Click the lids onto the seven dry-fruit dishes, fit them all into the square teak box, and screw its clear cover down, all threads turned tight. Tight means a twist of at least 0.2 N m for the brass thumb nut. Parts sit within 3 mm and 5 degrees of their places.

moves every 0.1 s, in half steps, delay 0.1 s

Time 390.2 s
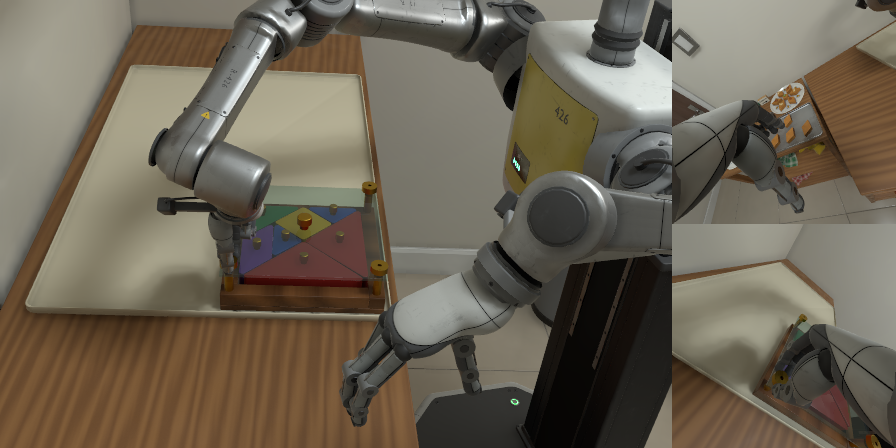C535 R470678478500600501503499600018t516533634i526567635m507568635r489547560e496597527 L527644385500600500597500524103t509510633i525388635m506387635r489387631e639583373

R503500505498602500500t500514496
R504498503498604500500t500515496e484548512
R504500503498604500500t500514496i499495498
R504500503498602500500t500513496m499495498
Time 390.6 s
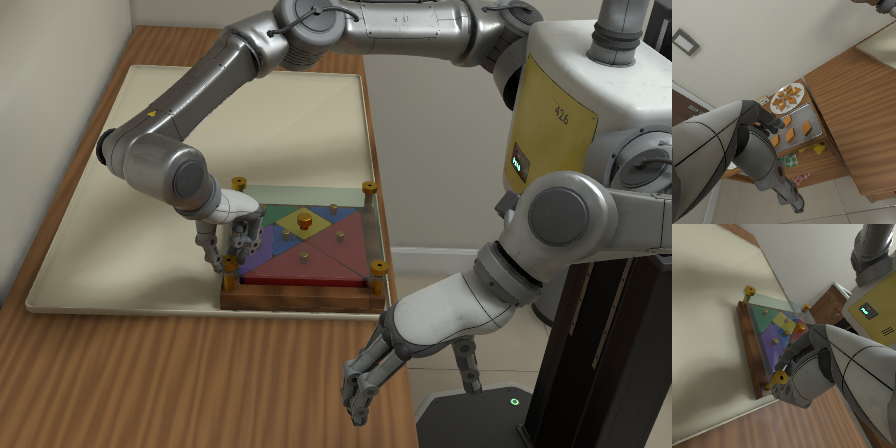C535 R470678478500600501573499568018t516533634i526567635m507569635r489547560e494607527 L527644385500600500597500524103t509510633i525388635m506387635r489387631e640583373

R504500503498604500500t500512496
R504500503498604500500t500513496
R504498503498604500500t500515495i499494498m500494498
R504498503496604499500t501519494i498493498m500493497
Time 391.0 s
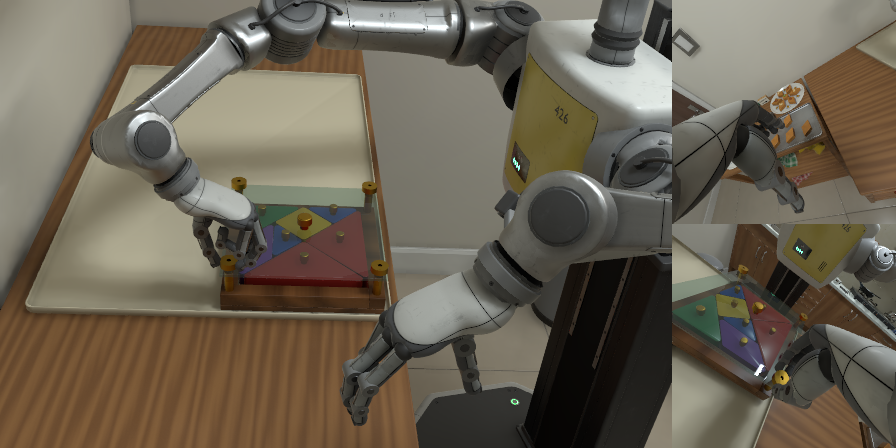C535 R470679479500600501600500497018t516533634i526567635m507568634r489547560e488611542 L527644385500600500597500524103t509510633i525388635m506387635r489387631e640583373

R502498502496604499500t501521493i498492497m500492497
R502498502498604500500t501522493i498491497m499491497
R502498500498594500500t501522493
R502498500496576501500t501521493
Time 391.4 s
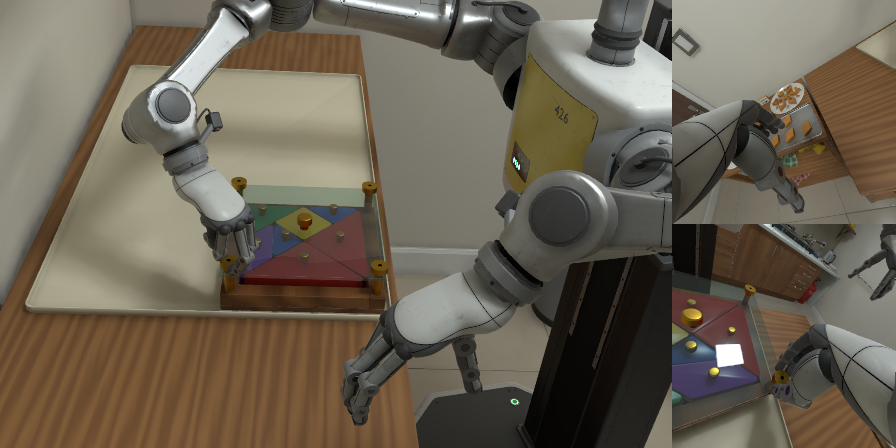C535 R470679479501600501568500427018t516533634i525566635m507568634r489547560e485607566 L527644385500600500597500524103t509510633i525388635m506387635r489387631e640583373

R502498500496548501500t500510497i499496499m500496498
R502496500498520500500t500500499i500501500m501500500
Rt500499500m501501500
Ri500501500m500501500
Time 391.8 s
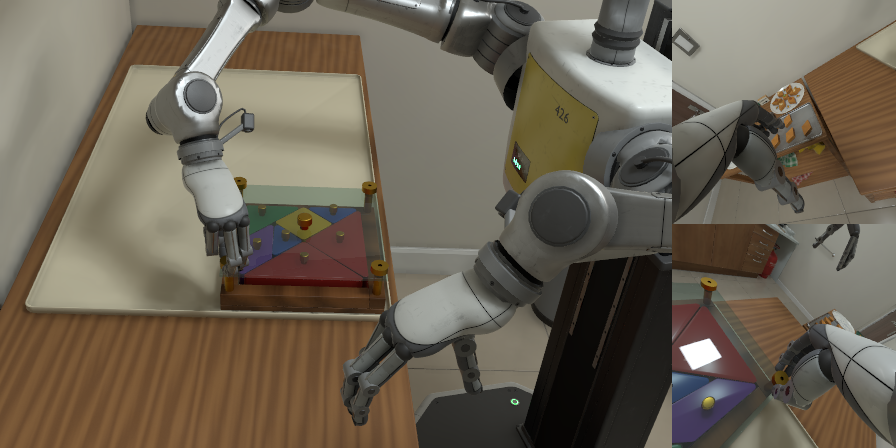C535 R470679478501600499543499410020t515531634i525567635m507568635r489547560e486602576 L527644385500600500597500524103t509510633i525388635m506387635r489387631e640583373

Rt500501500i500501500m500502500
Rt500500499i500502500m500502500
Rt499497499i500506500m500506500r500499501
Rt499495500i500507500r500498505
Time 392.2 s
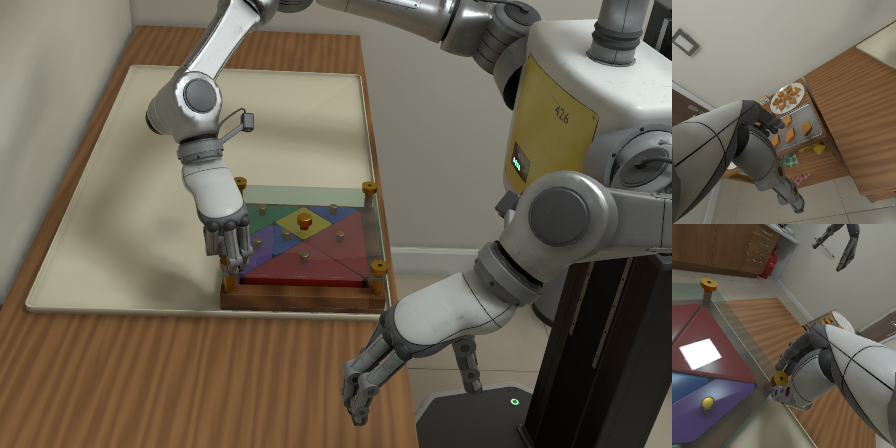C535 R470678478501600499544499410024t515529634i525569635m507570635r489547560e486602576 L527644385500600500597500524103t509510633i525388635m506387635r489387631e640583373

Rr500497507
R501490504i500503501m500502501r500497507
R501476504r500499506
R501476504500484500500
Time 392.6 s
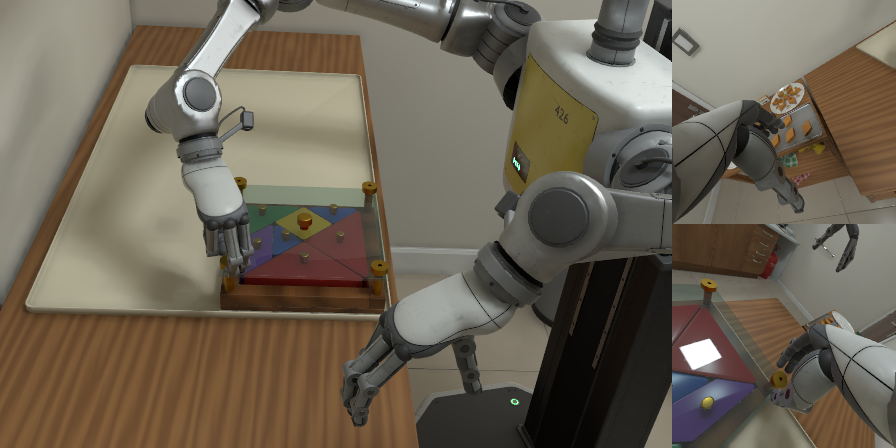C535 R470677479501600499544499410034t514525634i525576635m507576635r489543568e486602576 L527644385500600500597500524103t509510633i525388635m506387635r489387631e640583373

R502486502500458500500t500501500
R502498500500430500500r500500501
R500500500500408500500
R502500502500398500500e498530386
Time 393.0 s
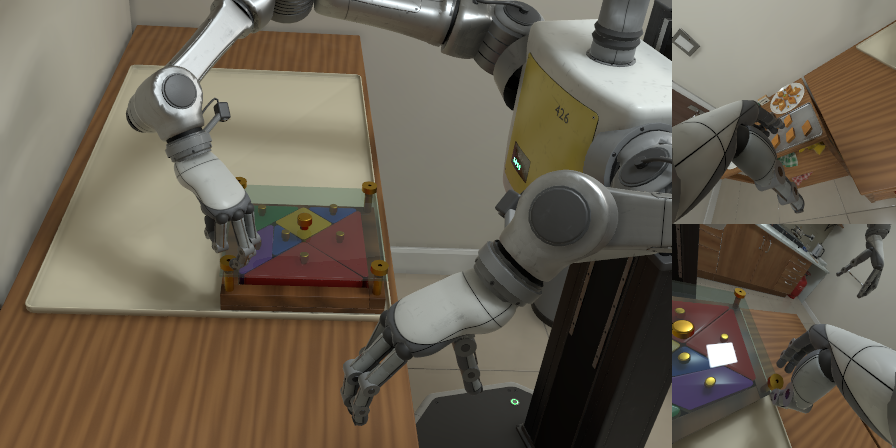C535 R470675479501600499575499434034t514525634i525576636m507576636r489544571e485605570 L527644385500600500597500524103t509510633i525388635m506387635r489387631e639583373

R504498501502394500500
R504496501502394500500
R504498503502394500500
R504498503502392502500
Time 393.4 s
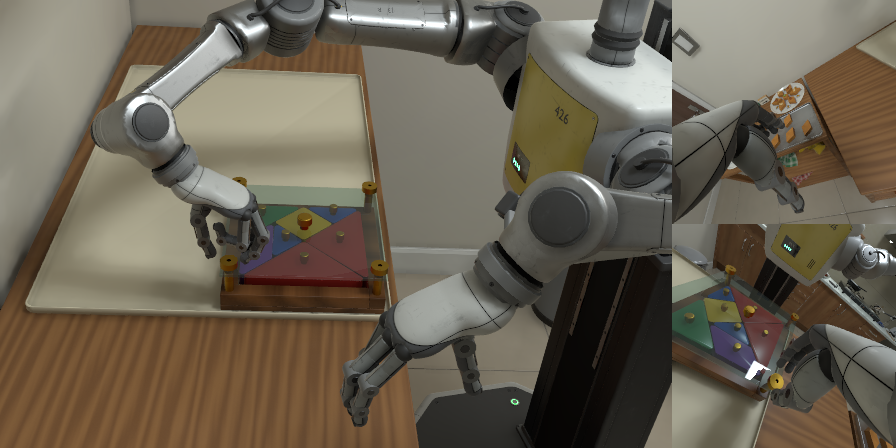C535 R470675479501600499600499507034t514526634i525576636m507576636r489544571e487610547 L527644385500600500597500524103t509510633i525388635m506387635r489387631e640583373

R504498503502392502500
R504498503502394502500
R502498502504394503500e531460446
R502498502504394503500
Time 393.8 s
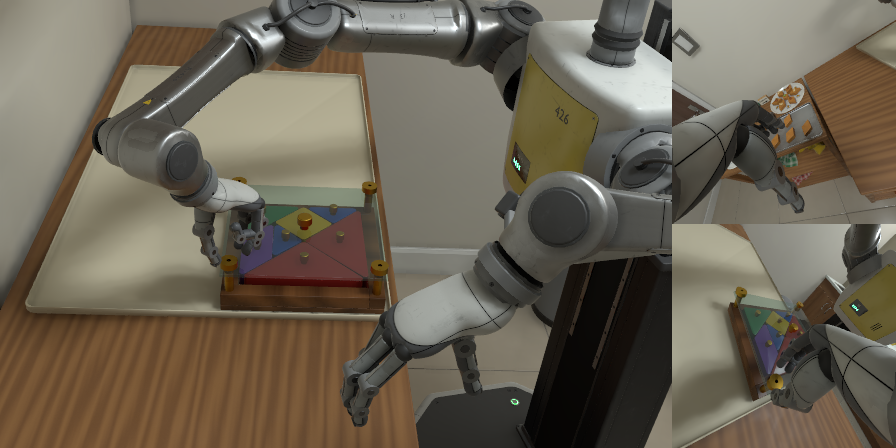C535 R470675479501600499564500577034t514526634i525576636m507576636r489544571e492607531 L527644385500600500597500524103t509510633i525388635m506387635r489387631e639583373

R504498503502394500500
R502498502502394500500
R502498502500394502500
R502496502500394502500
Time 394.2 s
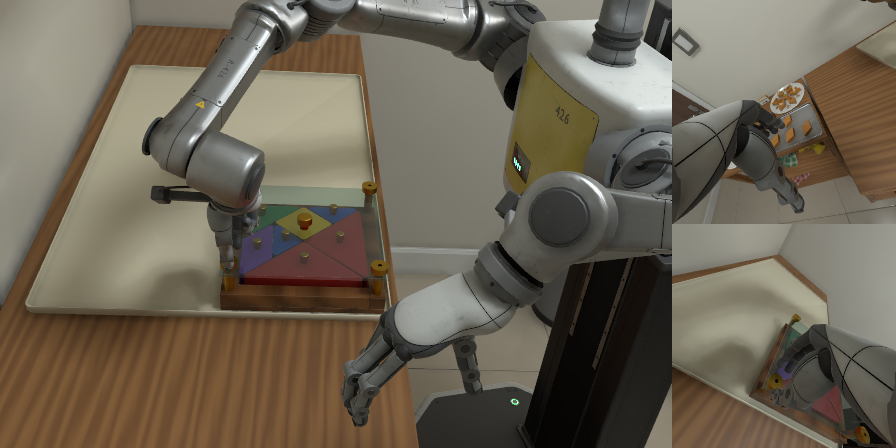C535 R470675479500600501490499599034t514526634i525576636m507576636r489544571e497595527 L527644385500600500597500524103t509510633i525388635m506387635r489387631e639583373

R501496504500394502500
R502496502500394500500e505448545
R502498502500396500500
R502498502500396500500
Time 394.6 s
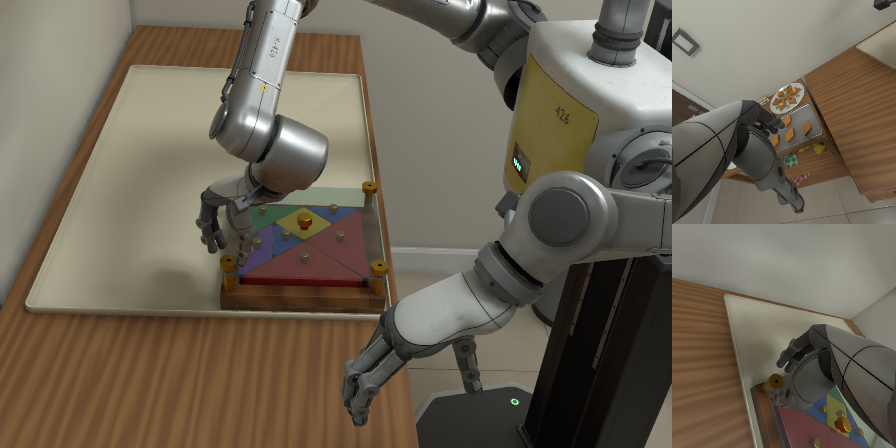C535 R470675479500600501420499560034t514526634i525576636m507576636r489544571e498583536 L527644385500600500597500524103t509510633i525388635m506387635r489387631e639584373

R502496502498396500500
R501498504498396500500
R501500504498396500500e484502597
R501498504498406500500
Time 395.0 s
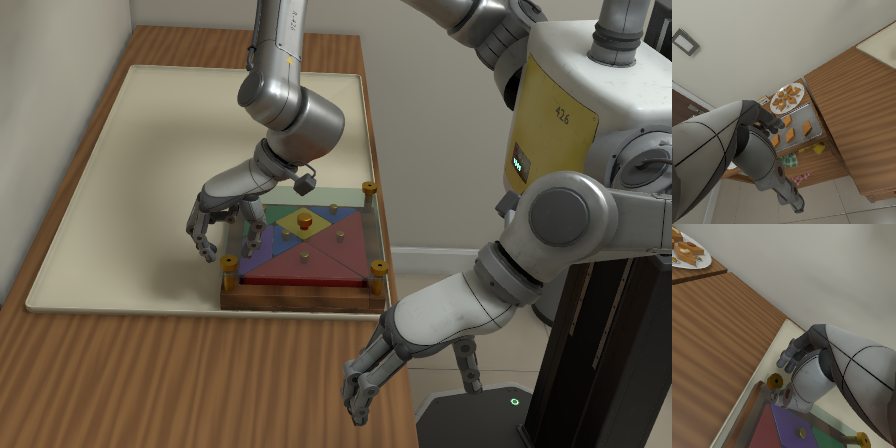C535 R470675479499600501401499485034t514526634i525576636m507576636r489544571e496577553 L527644385500600500597500524103t509510633i525388635m506387635r489387631e639584373

R501498504498424500500i500499500m500499500
R499508504498452500500t500503501i500495500m500496500
R500522502498482498500t501504501i500494500m500494500
R500522502498498498500t501505500i500494500m500494500
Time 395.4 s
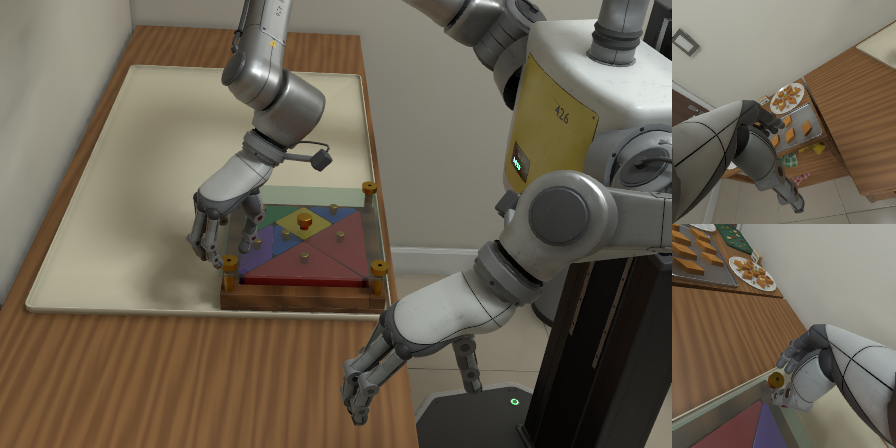C535 R470676479499600500420499440030t515527634i525573636m507574636r489544571e493580568 L527644385500600500597500524103t509510633i525388635m506387635r489387631e639583373

R500510502t501506500i500495500m500495500
Rt501507498i500496499m500497499
Rt501516496i499492498m499494497r500500498
Rt502524492i498488496m499490495r500500497
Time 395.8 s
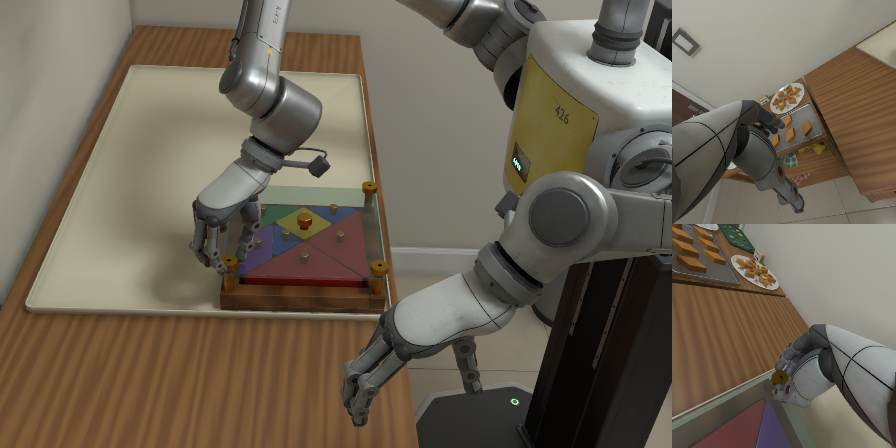C535 R470679479499600500420499440020t515532634i526568636m507569636r489544571e492582568 L527644385500600500597500524103t509510633i525388635m506387635r489387631e639583373

Rt502520493i498489496m499491496r500500497
R502498502500516500500t501519494r500500497
R502498502500542500500t501514496i499491497m500494498r500500497e505488458
R502498500500570500500t500510497i499492498m500496499r500500497
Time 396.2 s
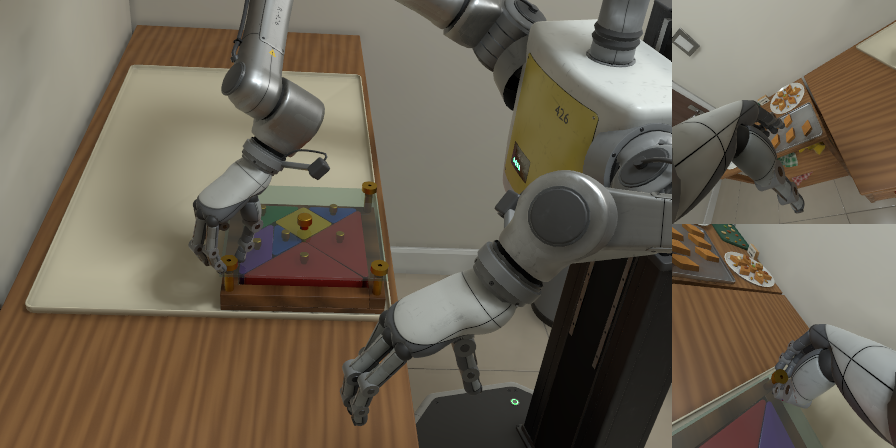C535 R470679479500600500415500448018t516534634i525568635m506567634r489544567e493582567 L527644385500600500597500524103t509510633i525388635m506387635r489387631e639583373

R500498500500592502500t500511497r500500497
R500498502502602502500t500512497r500501497
R502498502502604500500t501514496m500495498r500501497e514514403
R502498502502606500500t501515496
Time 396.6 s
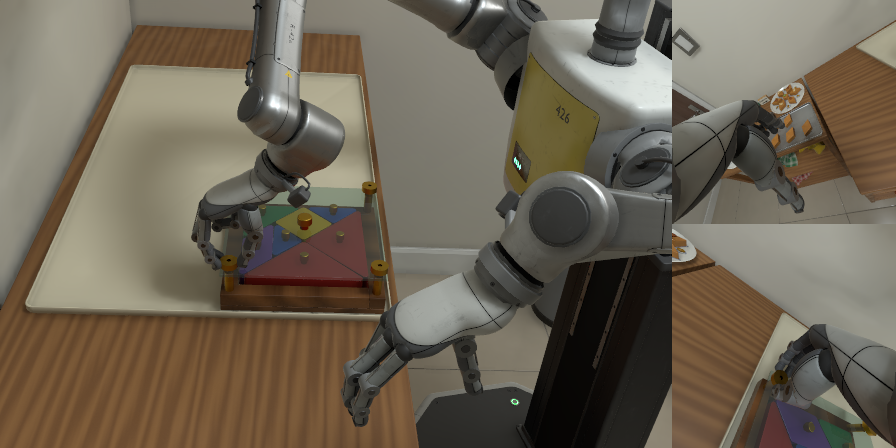C535 R470679479499600500401500514019t515532634i526567635m507567635r489544563e494581551 L527644385500600500597500524103t509510633i525388635m506387635r489387631e639583373

R502498502502606500500t500514496r500501498
R502498502502606500500t500513496i499494498m500496499
R502498502500606500500t500513497m500497499r500501499
R502498502500604500500t500512497r500501499
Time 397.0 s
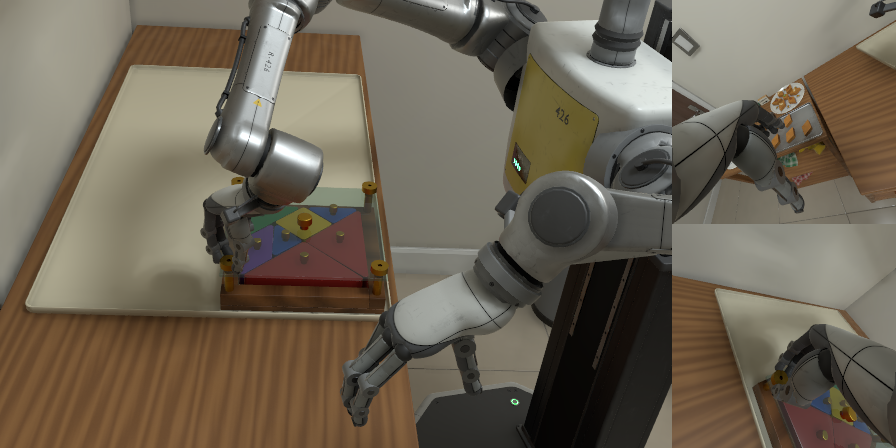C535 R470679478500600501441499581019t516532634i526567635m507567635r489545561e496587534 L527644385500600500597500524103t509510633i525388635m506387635r489387631e639584373

R501498504500604500500t500512497
R501500504500606500500t500512497e500552464
R501500504500606500500t500511497i499495499m500497499
R501498504500604500500t500511497m500498499
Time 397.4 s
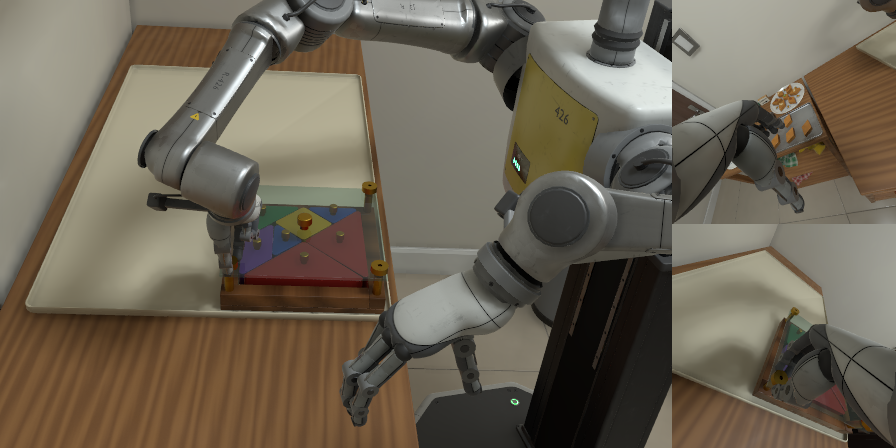C535 R470679478500600501517499598019t515532634i526567635m507567635r489546560e496599526 L527644385500600500597500524103t509510633i525388635m506387635r489387631e639583373

R501498504498604498500t500511497e484554512
R501500504498604500500t500510497
R501500504500604500500t500510497
R501498504498606500500t500509498
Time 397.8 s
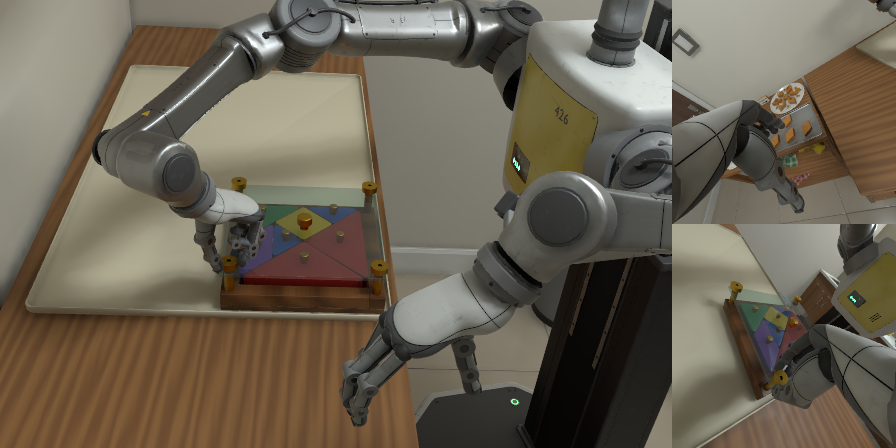C535 R470679478500600501582499557019t515531634i526567636m507567635r489546560e492609529 L527644385500600500597500524103t509510633i525388635m506387635r489387631e639583373

R501500504498606500500t500512497
R501500506498606500500t500513497i499494498m500497499
R501498504496606499500t500514496
R503498505496606499500t500513497
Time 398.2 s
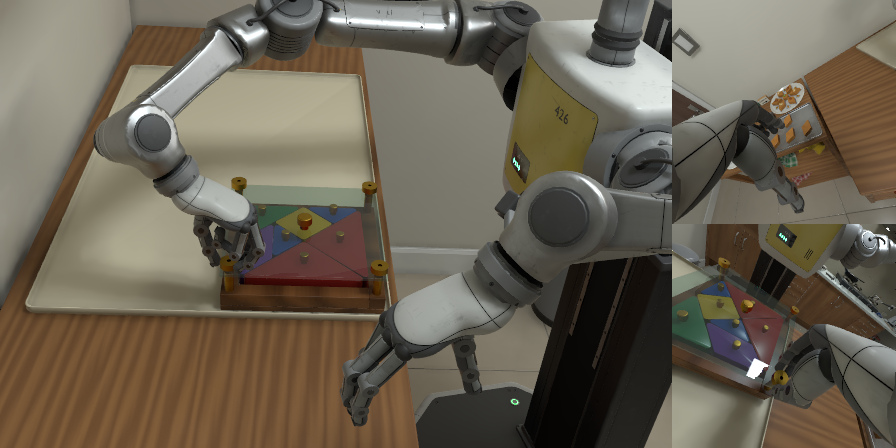C535 R470679478500600502598500481019t515532634i525567636m507567635r489546560e486611547 L527644385500600500597500524103t509510633i525388635m506387635r489387631e640583373

R503498505496606499500t500513497
R503498505496596499500t500513497
R503498505496578501500t500512497i499495498
R504498503498550502500t500506498i500497499m500498499
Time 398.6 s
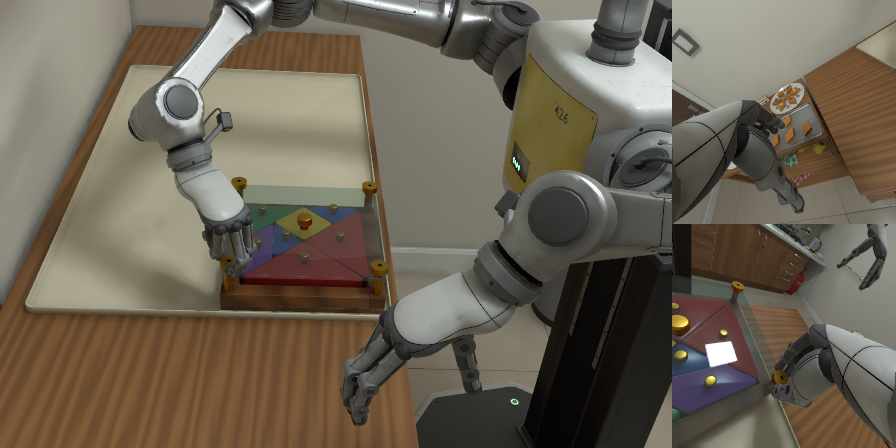C535 R470679479501600500560500420019t515532634i526567635m507568635r489546560e485606570 L527644385500600500597500524103t509510633i525388635m506387635r489387631e640583373

R504496503498522500500t500499500i500499500m500499500
Ri500501500m500501500
Rt500499500
Ri500501500m500501500
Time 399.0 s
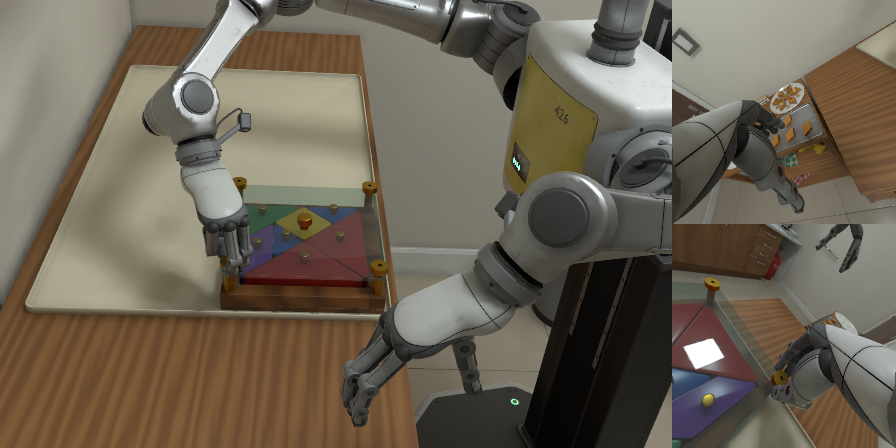C535 R470679479501600500546500411022t515530635i526568636m507569635r489546560e486603575 L527644385500600500597500524103t509510633i525388635m506387635r489387631e640583373

Rt500499500i500502500m500502500
Rt499496500i500506500m500506500r500499501
Rt499495500i500507500m500507500r500498505
Rm500505500r500499506
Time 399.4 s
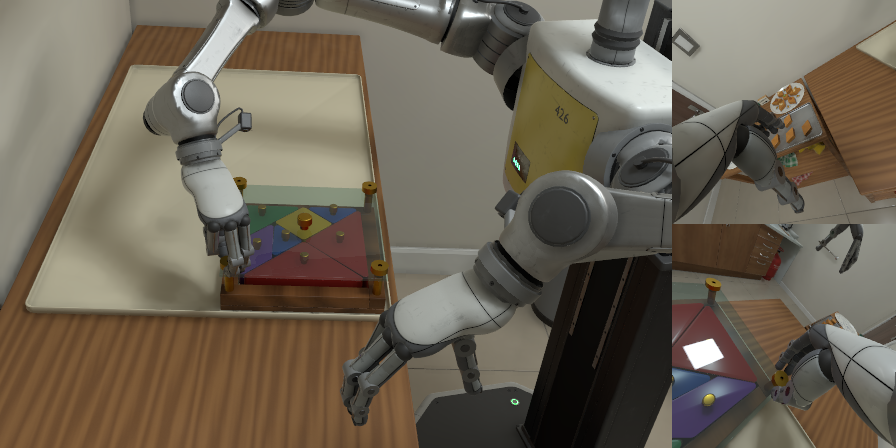C535 R470679479501600500547499411028t515528634i526572635m507573635r489546561e486603576 L527644385500600500597500524103t509510633i525388635m506387635r489387631e640583373

Rr500499506
R502494502r500499506
R502480502r500499505
R502474502500490500500
